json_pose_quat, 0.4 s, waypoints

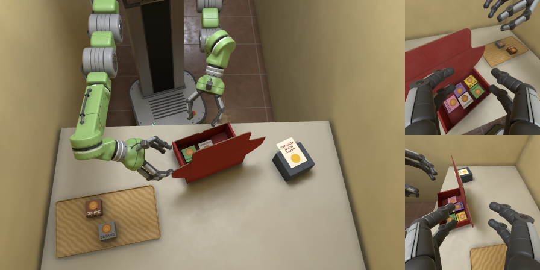R 734 -180 316, 19 76 -62, 97 -24 0, 63, tips 18 -39 147, 18 39 147, -18 39 147, -18 -39 147. L 612 -13 287, 63 -44 -64, -57 -82 0, 68, tips 18 42 147, 18 -42 147, -18 -42 147, -18 42 147. Base. Camera 1113 -237 1288, -40 18 -90, 33 94 5
{"right": {"position": [0.734, -0.180, 0.316], "rotation": [0.270, -0.709, -0.553, -0.345], "gripper": 0.063, "thumb": [0.018, -0.039, 0.147], "index": [0.018, 0.039, 0.147], "middle": [-0.018, 0.039, 0.147], "ring": [-0.018, -0.039, 0.147]}, "left": {"position": [0.612, -0.013, 0.287], "rotation": [0.128, 0.865, -0.272, 0.403], "gripper": 0.068, "thumb": [0.018, 0.042, 0.147], "index": [0.018, -0.042, 0.147], "middle": [-0.018, -0.042, 0.147], "ring": [-0.018, 0.042, 0.147]}, "base": [0.000, 0.000, 0.000]}

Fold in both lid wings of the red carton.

{"right": {"position": [0.734, -0.180, 0.232], "thumb": [0.018, -0.040, 0.147], "index": [0.018, 0.040, 0.147]}, "left": {"position": [0.612, -0.012, 0.202]}}
